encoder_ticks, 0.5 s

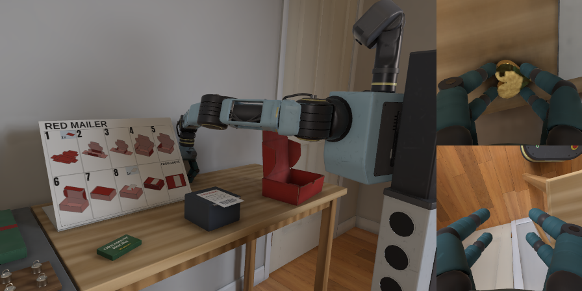R joints 98 88 -86 133 99 -98 -44, 340 -312 141, 0 1 -100, 0 100 1, 48, tips 19 -32 131, 19 32 131, -19 31 131, -19 -32 131. L joints 92 42 -109 55 97 -77 -77, 590 382 17, 0 8 -100, -1 100 8, 27, tips 19 21 131, 19 -23 131, -19 -23 131, -19 23 131. Torso joints 575. Base. Camera -484 778 361, 88 -45 -18, -45 -89 4
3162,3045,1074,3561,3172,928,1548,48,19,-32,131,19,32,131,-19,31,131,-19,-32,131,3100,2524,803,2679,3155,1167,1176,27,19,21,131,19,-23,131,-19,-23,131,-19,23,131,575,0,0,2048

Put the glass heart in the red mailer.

3163,3045,1075,3561,3173,927,1548,48,19,-31,131,19,32,131,-19,32,131,-19,-33,131,3257,2597,802,2882,3165,1047,1291,11,19,11,127,19,-4,124,-19,-4,124,-19,2,124,575,0,0,2048
